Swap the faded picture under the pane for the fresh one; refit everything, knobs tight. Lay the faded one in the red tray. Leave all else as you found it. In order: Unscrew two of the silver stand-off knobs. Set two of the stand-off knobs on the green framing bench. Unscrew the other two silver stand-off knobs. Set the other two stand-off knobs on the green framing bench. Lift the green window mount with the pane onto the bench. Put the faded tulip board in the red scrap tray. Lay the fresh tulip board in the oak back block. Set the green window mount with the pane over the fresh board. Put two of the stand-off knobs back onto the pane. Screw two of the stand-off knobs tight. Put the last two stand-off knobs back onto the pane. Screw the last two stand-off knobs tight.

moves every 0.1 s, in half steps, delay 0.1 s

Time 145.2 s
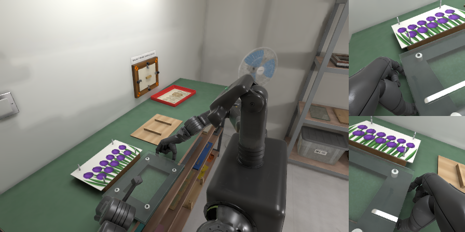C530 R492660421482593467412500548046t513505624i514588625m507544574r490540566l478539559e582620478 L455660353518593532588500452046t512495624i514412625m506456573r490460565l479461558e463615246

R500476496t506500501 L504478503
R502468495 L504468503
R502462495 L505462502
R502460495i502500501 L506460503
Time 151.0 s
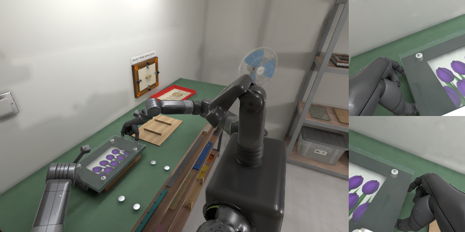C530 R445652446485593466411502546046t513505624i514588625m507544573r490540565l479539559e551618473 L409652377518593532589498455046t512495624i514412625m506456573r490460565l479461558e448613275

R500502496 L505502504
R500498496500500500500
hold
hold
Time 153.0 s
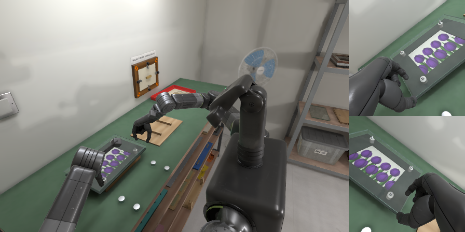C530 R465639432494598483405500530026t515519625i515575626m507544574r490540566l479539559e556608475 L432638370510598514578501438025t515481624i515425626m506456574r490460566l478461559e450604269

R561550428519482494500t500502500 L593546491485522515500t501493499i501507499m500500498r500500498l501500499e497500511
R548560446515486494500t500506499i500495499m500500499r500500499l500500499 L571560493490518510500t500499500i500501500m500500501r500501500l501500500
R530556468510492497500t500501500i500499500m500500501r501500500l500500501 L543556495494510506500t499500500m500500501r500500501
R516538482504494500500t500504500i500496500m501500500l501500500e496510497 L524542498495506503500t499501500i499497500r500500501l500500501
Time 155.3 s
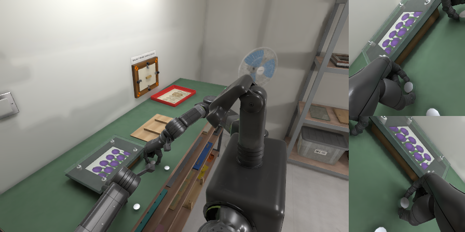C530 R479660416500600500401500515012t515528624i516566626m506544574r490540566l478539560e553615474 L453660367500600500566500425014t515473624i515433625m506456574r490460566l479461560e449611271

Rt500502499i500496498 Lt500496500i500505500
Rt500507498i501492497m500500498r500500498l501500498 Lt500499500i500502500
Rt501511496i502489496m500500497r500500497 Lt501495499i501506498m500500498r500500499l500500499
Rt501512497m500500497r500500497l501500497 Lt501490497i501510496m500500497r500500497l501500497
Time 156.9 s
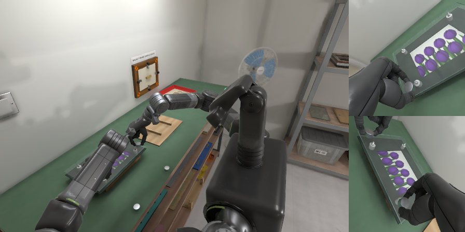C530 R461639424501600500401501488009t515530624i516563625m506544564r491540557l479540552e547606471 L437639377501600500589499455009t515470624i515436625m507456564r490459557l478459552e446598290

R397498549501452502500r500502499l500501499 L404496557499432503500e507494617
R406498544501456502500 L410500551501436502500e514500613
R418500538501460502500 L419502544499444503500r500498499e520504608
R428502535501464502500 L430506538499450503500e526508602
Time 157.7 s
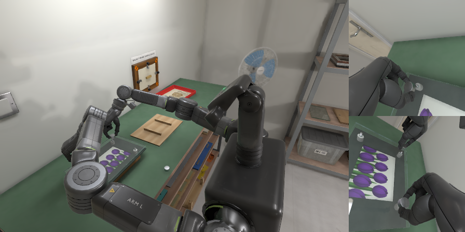C530 R426640441500600499423500436010t515530624i516563625m506545562r490543556l478542551e518607450 L403639396501600500594499534010t515470624i515436625m507455563r490457556l478458551e451597329

R500506500
hold
R503498501503500501500 L502498499
hold
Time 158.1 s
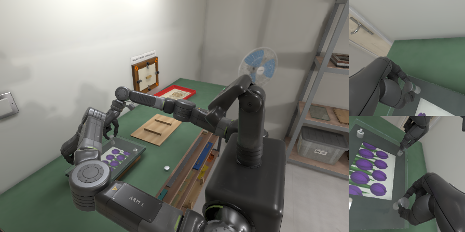C530 R425642441500600500425500434010t515530624i516563625m506545562r490543556l478542551e516608448 L402641397500600500593500536010t515470624i515436625m507455563r490457556l478458551e452598331

hold
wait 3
R504496495
L503496496
R504498495
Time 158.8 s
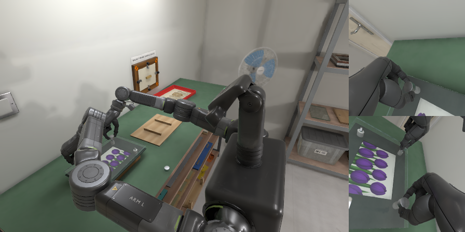C530 R425642441500600501425500434010t515530624i516563625m506545562r490543556l478542551e516608448 L402642397500600500593500536010t515470624i515436625m507455563r490457556l478458551e452599331

hold
hold
hold
L502500499
R502500499 L502502499
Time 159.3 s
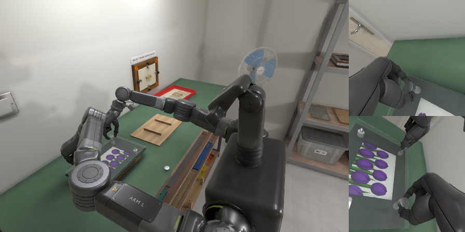C530 R425642441500600501425500434010t515530624i516563625m506545562r490543556l478542551e516608449 L402641397500600500593500536010t515470624i515436625m507455563r490457556l478458551e452598330

R502504499 L502506499
R502506499 L501506497
R504508498 L501506497
R504506498 L501506497
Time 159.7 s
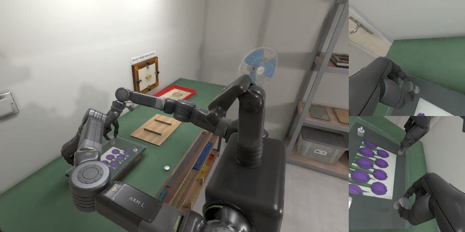C530 R425643441500600501425500434010t515530624i516563625m506545562r490543556l478542551e516608448 L402643397500600500593500536010t515470624i515436625m507455563r490457556l478458551e452599331

R504508498 L502508499
R502506499 L502508499
R502506499 L502506499
hold
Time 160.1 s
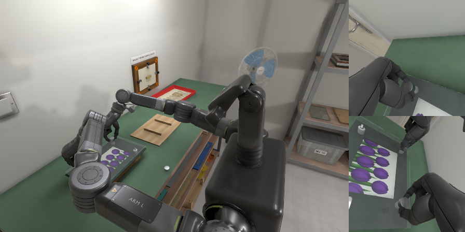C530 R425645441500600500425500434009t515530624i516563625m506545562r490543556l478542551e516609449 L402645397500600500593500536010t514471624i515437625m507455563r490457556l478458551e452600330

hold
R502500499500506500500 L501500497500504500500
R502498499503530501500t502514496i501487496 L501500497501528502500t502485496i502513497
R504498498504558503500t503515495 L501498497503556501500t502484495i502514496
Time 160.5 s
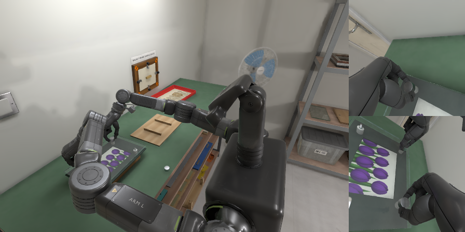C530 R425645441500600500423500436009t515530624i516563625m506545562r490543556l478542551e517610449 L402645397500600500594500534010t515470624i515437625m507455563r490457556l478458551e452600330

R504498498504580503500i502487496e546488548 L503498496503578501500e474502419
R503498496503590501500i502486496 L502498499502588499500
R503498496500598500500 L502498499500596500500
R503498496498602501500 L502498499496598502500
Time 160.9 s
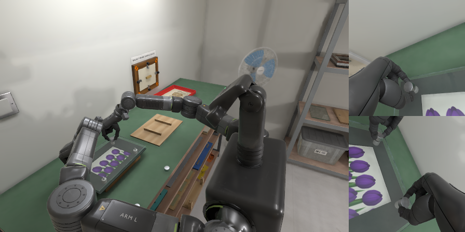C530 R425645441500600503401501486009t516530624i515563625m506545562r490543556l478542551e525608457 L402645397500600501598500482009t515470624i515437625m507455563r490457556l478458551e447601316

R502498499495604503500 L504498498495600503500e491514450
R502498499492608502500 L504498500492604507500
R504496500489610506500 L504498500492606511500
R504498500487610509500 L506498499492606515500
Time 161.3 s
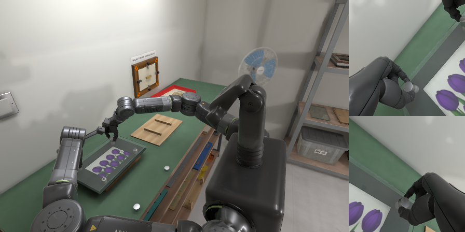C530 R425645441499600499416500554009t516530624i515563625m506545562r490543556l478542551e523603455 L402645397496600497564500423009t515470624i515436625m507455563r490457556l478458551e445604306

R506498499487610514500 L508498498493604517500
R505498497489610517500 L507500496494606519500
R507498496494610519500 L507500496499606519500
R506498494496602518500e451504427 L506498494502598517500
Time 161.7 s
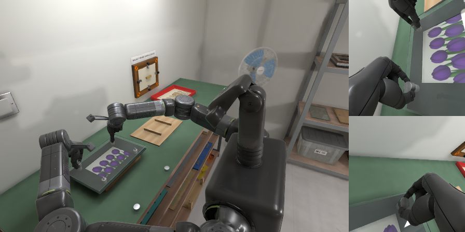C530 R425645441486599497474500597009t515530624i515562625m506545562r490543556l478542551e515602446 L402645397483599501498500400009t515470624i515436625m507455563r490457556l478458551e445609305

R506498494499592514500t502514496i502488496e452502419 L504498495504588511500t501486496
R504496495500566509500t501507499i501494499 L503498496502564508500t501493498i501507498
R503496496500538504500t501500500i500499500 L503496496500536504500t500501500i500500501
R504496498498518501500t502499500i500501500 L504496498499516503500t500501500i500499500
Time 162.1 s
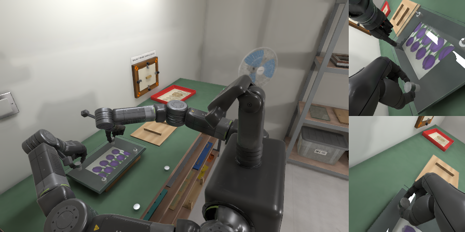C530 R425645441478597507528499596010t513529624i515563625m506545562r490543556l478542551e507603433 L402645396480597513448501415010t515470624i515436625m507455563r490457556l478458551e446612314

R504496498t502498500i500501500 Lt500502500i500499500
R504496498499482498500t501498500i500502500 L503496501498482501500t500502500i500499499
R504496500498452496500t500497500i500503500 L503496501500450500500t500503500i500497500e491498450
R504498503499426494500i500502499 L503496501499424498500t500503500i500497500
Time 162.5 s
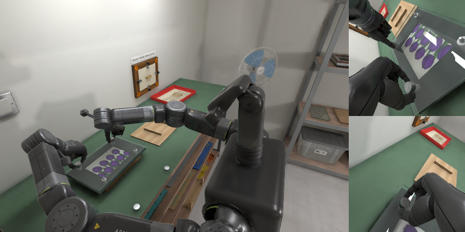C530 R425644441478597506525500597014t515527624i515566626m506545562r490543556l478542551e506603432 L402644396479597512451500413014t515473624i515433625m507455563r490457556l478458551e446612314

R502498504500410488500 L504496503500410496500m500500501r500501501l500500501
R500498504501404486500i500502500m500499505r500498504l500498503e547496566 L503498505500404491500t500502500m500501505r500502504l500501504
R499498503505400484500 L501498506502400487500i500499500m500501507r500501504l500501503
R498496501508400482500t501499500m500499507r500499503l500499502 L500496504505398484500m500501507r500503504l501502505
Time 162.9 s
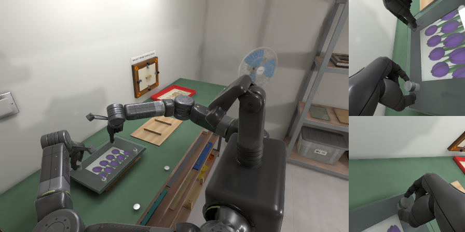C530 R425644441484599496473500596017t514525624i515568625m506544564r490542557l478541551e515603446 L402644396479598500501500400017t515475624i515431626m507456565r490458557l478459552e444609304

R499498498514396483500i500501500m500500506r500500502l501498503e528504535 L498496501508396482500m500500502r500501505l500500503
R498498496518392483500m500500502r500500502l501498503 L497498499515392481500m500500502r500501505l500500503
R501498497523388488500m500500502l501498503 L499498498518388483500m500500502r500499503
R503498496525390491500m500500502r500500502l501500502 L501498497522388486500m500501503r500500502l501500502
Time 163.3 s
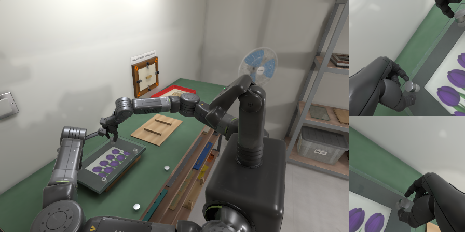C530 R425644441501600500412500547018t515524624i515570625m507544571r490541561l479538556e522603454 L402645396496600496573500431018t515476624i515429626m507457571r490460564l478460557e445604305

R505498497524390498500r500500502e518514520 L500496496524388489500m499500502
R507498496522394502500m500500502r500500502l500500501 L503496496524394494500m499499502r500500501
R506498499518398504500r500500502l500500502 L504496495522398499500l500501501
R506500499515398506500r500500502 L505498497520398503500
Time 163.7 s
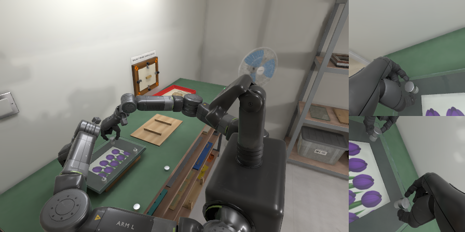C530 R425644441496599516403500476018t515524624i515570625m507543573r490541563l479538558e526606458 L402644396500599511600500499018t515476624i515429626m506457574r490460566l479460559e446603312

R504500500510400506500r500500502 L506500499516400505500e520500574
R504498500506404506500t500504500i500496500l500501501 L507500501512406505500t500496501i500506500
R504498500505410504500 L506498499509412504500
R504496500502430504500i500496500 L506498499505430504500t500496500i500507500
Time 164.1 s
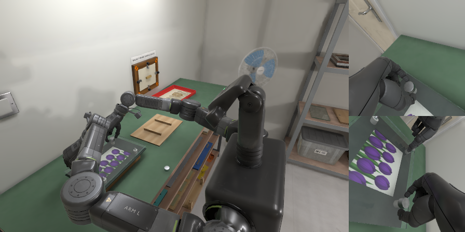C530 R425645441483597515433500426017t515525624i515569625m507543574r490541565l479539559e523611456 L402644396488598517584501555017t515475624i515430626m506456574r490460566l478461559e449603325

R504498498501462502500t500503500i500496500 L504498498501462502500t500494500i500507500
Ri500496500 Li500502499
Rt500498500i500498500 L503498496t501495499i501507498
Rt500503499i501495498l500500499 Lt502489496i502513496m500500497r500500497l501500498
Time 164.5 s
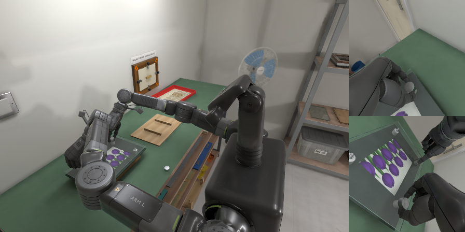C530 R425644441478597509460499409011t516528624i515565626m507543574r490541566l479539560e518611450 L402644396481597514562500578011t515472625i515435626m506456574r490460566l478461559e453604335

R504498498502504499500t500510498i501489497m500500497r500500497l500500497 L501500497500504500500t502484494i503518494
R502498499502528499500t500508499i501492498l501500497e518498520 L501500497500528500500m500500497r500500497l501499497
R501496497500556500500m500500497r500500497 L499498498498556496500t501483495m500500497r500500497
R501496497497580499500t501508498i501492498m500500497r500500497l501501498 L499498498493580495500m500500497r500500497l501500498e472494424
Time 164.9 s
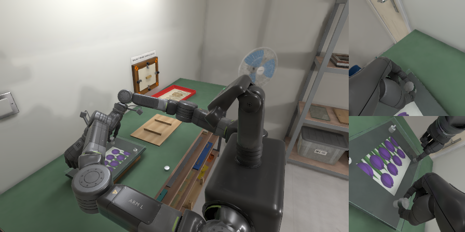C530 R425645441480597513449500414010t515529624i515564625m507543571r490541563l479539557e519611452 L402645396483597516571501570010t516471624i516437625m506456571r490460563l479460557e452604333

R498498496495594496500t501509497i501490497m500500497l501500498 L497498499490594494500i502516495m500500497r500500497l500500498
R498498496490602494500t502511497i502488496m500500497r500500497l500500498 L498498501485602494500
R497498499485604494500m500500497r500500497l500500498 L498498501482602496500m500500497r500499497l500500498e485500440
R498496501482606496500t502512497i502487496m500500497l500500498e490486490 L501498502479604500500
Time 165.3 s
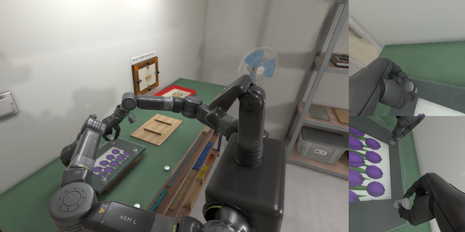C530 R425645441493598517408500461009t515529624i516564625m507543567r490541560l479540554e526608458 L402645396498599514599500514009t516470624i515437625m506456568r490460559l479460554e447604317

R501496502479608500500t502513496i502486496m500500497r500501497l500501498 L502498504478608505500m500500497r500499498l500499498
R501496502475612504500l500501498 L504498503475612509500
R504496503475614509500m500501498 L505498502476614515500m500500497r499499499l500499498
R504496503477612512500r499501499l500501499 L507498501482610517500e497512477
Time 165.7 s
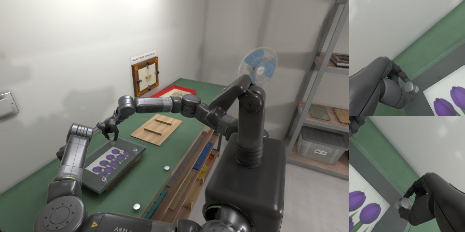C530 R425645441501600504406500534009t515529624i516563625m507544564r491541557l479541552e524606456 L402645397498600498582500443009t516470624i515436626m506456564r490459557l478459552e445604308

R505496502481610515500 L506498499487608518500
R506496499483608518500e465494460 L508498498492608518500t499485496m500499500r500499499l500499500
R508498498487604518500 L507500496496604518500
R507496496493602517500e453488439 L504500495499602514500
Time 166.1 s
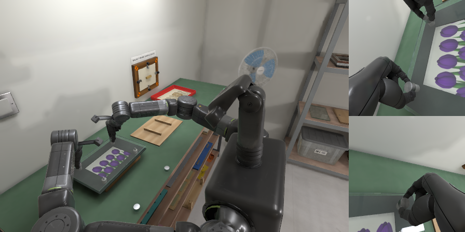C530 R425645441488599494454500589010t515529624i516563625m507544563r490542556l478541551e518605451 L402645397483598497522500402009t516470624i515436626m506455563r490458556l478458551e445607304

R504498495496598514500e448492426 L503498494500598512500
R504496495500592512500 L502498495501592506500
R504496495499578507500t502509498i501491498r500501500 L502498495502578504500t500490498i502512497
R504496495500550504500t501502500i500498500r500501500 L503498496501550502500t500498499i501503499
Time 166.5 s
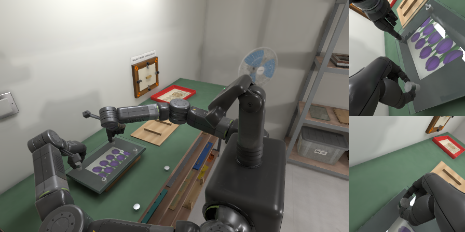C530 R425645441477597504516500599010t514529624i516563625m507544563r490542556l478541551e509604438 L402645396479597510459501409009t516470624i515436626m506455563r490457556l478458551e445612309

R504496498500524500500t501499500i500501500r500499500 L504498498499524503500t500501500i500499500
R504498498500508500500t501498500r500499500 L504498498498508501500t500502500
R504498498499494498500t501498500i500501500 L503498501498494501500t500502500i500499500
R503498501499464498500t500498500i500502500 L503498501498464501500t500503500i500498500
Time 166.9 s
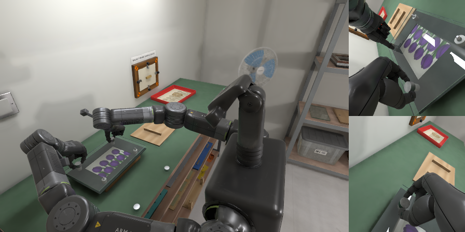C530 R425644441477597508532500595013t514527624i516566626m507544563r490542556l478541551e505604430 L402645396481597514444501417012t516471624i515434626m506455563r490457556l478458551e446611315

R502498504499434494500t500498500i500502499 L504498503500434500500t500505500i500495500m500500502r500501502l500501501e490502439
R503498505500414491500t500498500e548494581 L504496503500414496500i500495499m500502507r500501504l501502505
R502498504500406487500i500502500m500499503r500499502l500499501 L503496505501406493500t499503500m500502507l500501503
R499498503503402485500t501498500m500499506r500498503l501497503 L501496506500402488500t499501500i500499500m500501507r500501506l501501505
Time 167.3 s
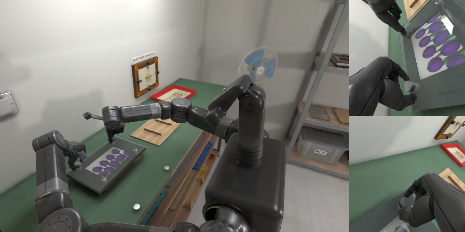C530 R425644441481598498488500599016t514525624i516568625m507544563r490542556l478541551e511604441 L402645396478598503486500401019t516476624i515429625m506456568r490458559l478460554e445611306

R498498501507400483500m500499507r500499506l501498505 L500498504503400485500i500501500m500500505l501501504
R497498499511398483500i499501500m499500506l500499503e534500538 L499498503507398483500m500500502r500501504
R499496498516394484500m499500505r500500503l500500502 L500496500513392482500m500500502r500500502l500500502
R501496497522390486500m500500502r500500502l500500502 L499496498517388482500r500500502l500500501
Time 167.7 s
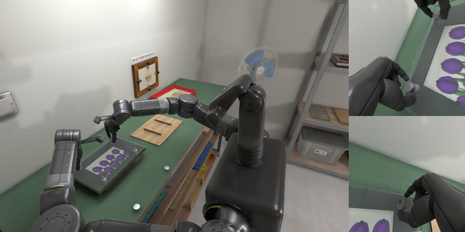C530 R425645441497600496427501569018t515524624i515570625m506543571r490540562l478539556e519604452 L402645397490599494552500415019t515477624i515429625m506457573r490459565l479461558e445606304

R503496496525386491500m500500502r500500502 L498496496521386484500
R503498496527384495500r500500502l501500502e520514521 L500498496525384487500
R505500497523388501500r500500502l501500502 L503498496526388493500
R505498497520396503500m500501501r500500502 L504498495523394497500
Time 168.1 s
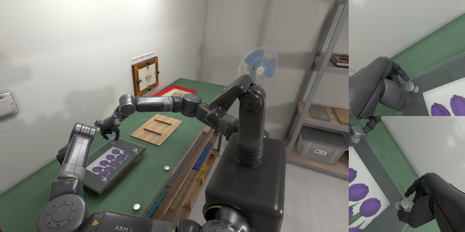C530 R425645441500599512400500498018t515524624i515570625m506543573r490540565l479539558e524605457 L402645396501600506597501476019t515477624i515429625m506457574r490459566l478461559e445604309

R506498499516398505500 L505496497521396500500e514496563
R506498499513398507500 L506498499518396504500
R507498501508398507500t500502500i500496500 L506498499513400507500t500496500i500503500
R505500502505406504500t500503500i500495500 L506500499507408505500t500495500i500504500
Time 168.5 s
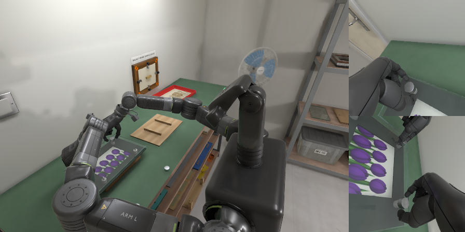C530 R425644441486597517424500435019t515524624i515570625m506544574r490540566l479539559e525610458 L402644396491598518589501545019t515477624i515429625m506457574r490459566l478461559e447604320

R503498501501424502500t500503501i500495500 L506500499505426504500t500495500i500504500
R503498496501454502500t500503501i500495500 L506500499504456503500t500495500i500504500
Rt500504500i500497500 Lt500496500i500504500
Rt500505500i500501500 Lt500496500i500504500
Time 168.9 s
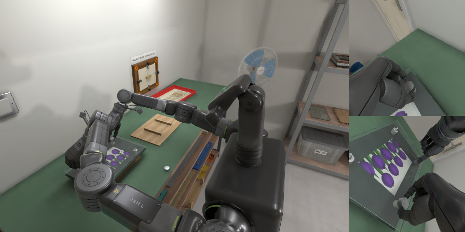C530 R425645441478597509459500409013t515527625i515565626m506544574r490540566l479539559e518611450 L402645397481597515563500578010t515471625i515434625m506457574r490459566l478461559e453605334

R504498498t500503499i501496499 L501496497500500500500t500501500i500502500
Rt501508498i502490498m500500498r500500498l500501499 Lt500494498i500505498r500500499
Rt501513496i502484495m500500497r500500497l500500497 Lt501488496i501510497m500500497r500500497l500500498
Rt501515495i502483494m500500497r500500497l501500497 Lt502482494i502514495l501500497
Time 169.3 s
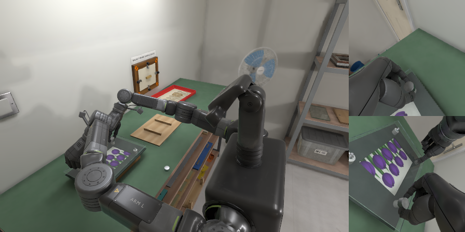C530 R425645441478597510459500409010t515529624i516564626m506544573r490540565l479539558e518611450 L402645396481597515563500578009t515471624i515436625m506457574r490459565l478461559e453605334

R504496498500522500500t501515496i502484495m500500497r500500497l501501497 L501496497499522498500t502483495m500500497r500500497e491492480
R503496496500550500500t501510497i502489497m500500497r500500497 L500494496496550497500m500500497r500500497l501499498
R501496497499578498500t501509498i501491498m500500497r500500497l500500498e541492542 L498494496494578497500m500500497r500500497l501499498
R498496496495592496500t502510497i502489497m500500497r500500497l500500498 L498494496490592494500m500500497r500500497l500500498
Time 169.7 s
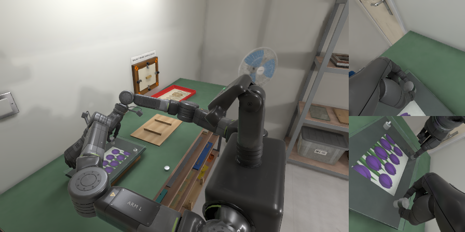C530 R425645441481597514441500419010t514529624i515563625m506544569r490540561l479540555e521612454 L402645397486598516578501563008t515469624i515436625m506457570r490459561l479460556e451604330

R498496496493600495500t503512497i502487496m500500497l500500498 L497494499487600493500m500500497r500500497l500500498
R497496499488604495500t503514496i502485495m500500497r500501497l500501498 L497494499484604495500e483498434
R498496501484606495500t503516496i502484495m500500497e493486492 L498494501481606499500m500500497r500499498l500499498
R499496503478608498500m500500497l500501499 L501494502477608503500
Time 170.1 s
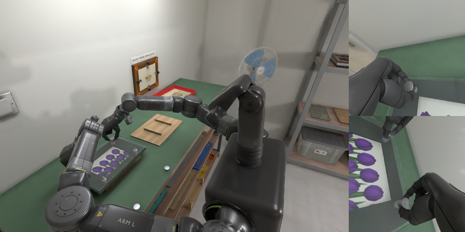C530 R425645441494598517406500466010t514529624i515563625m507544566r490540558l479540553e526607458 L402645396499599513600500509008t516469624i515437625m506457566r490460559l479460553e446604315

R501496502476614502500m500501498r499501499l500501499 L502494504475612509500
R502496504477614508500 L505494504478614514500t499485495m500499498r499499498l500499499
R504496503477614512500 L506496503482614517500e497512474
R505496502479612516500t504515495r500502499 L507496501487612518500
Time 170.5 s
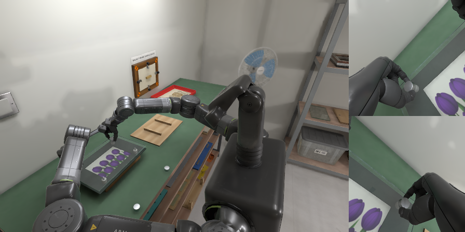C530 R425645441501600502408500540010t514530624i515563625m507545563r490541557l478542551e523606455 L402645397497600496578500438008t516469624i515436625m507456564r490458557l478459552e445605307

R507496501483610518500 L506496499491610521500
R506496499489606517500e460492451 L507496496496606518500
R507496496493604517500 L506496494499604514500
R506496494499600514500e448490426 L504496495501600511500
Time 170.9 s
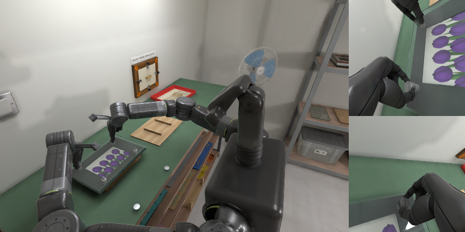C530 R425645441485599494468500595010t514529624i515563625m507545563r490543556l478542551e517605449 L402645396480598499507500400008t515469624i515436625m507456563r490458556l478458551e444609304

R504496495500594512500e444496414 L503496496502594508500
R503496494501580506500t503511497i502489497 L503496496500580504500t500490497i502510497r500499500
R504496495500552504500t501503499i500497499 L504494498501552502500t500497499i501503499r500499500
R503496496501526502500t501499500i500501500 L504494500501526502500t500501500i500499500r500501500
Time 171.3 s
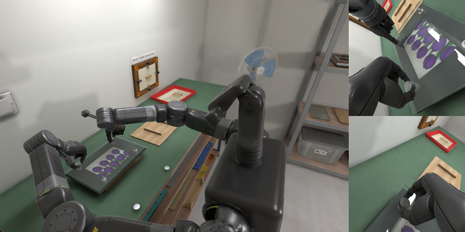C530 R425645441478597506526500597010t514530624i515563626m507545563r490543556l478542551e507604435 L402645396480597512450501413008t516469624i515435625m507456563r490458556l478458551e445612312

R504496498t501498500 Lt500501500r500501500
R504496498499496498500t501498500i500501500 L504496500498496501500t500502500i500499500
R503496501499468498500t500497500i500501500 L504498500498468501500t500502500i500498500
R502498504500438496500t500496500i500504499m500500502r500499502l500499501 L503498501497438499500t500503500i500497500
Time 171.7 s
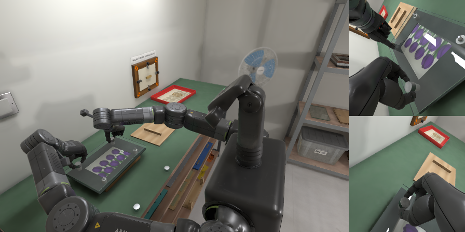C530 R425645441478597507531500595013t514528624i515566626m507545563r490543556l478542551e505604431 L402645396480597514446501416012t516471624i515434625m507456563r490459556l478458551e446611315

R503498505500416491500i500504499m500499506r500498504l500499504e547498579 L504498503498416496500e492492443
R502498504500406487500m500498508r500497505l500499503 L503496505499408494500i500499500
R502496504503402485500t501499500i500501500m500499507r500499506l501499505 L503496505501402490500t499502500m500501505r500501504l501502502
R498498501507400483500m500500502e540500549 L502498504504400486500t499502500m500501506l500501503
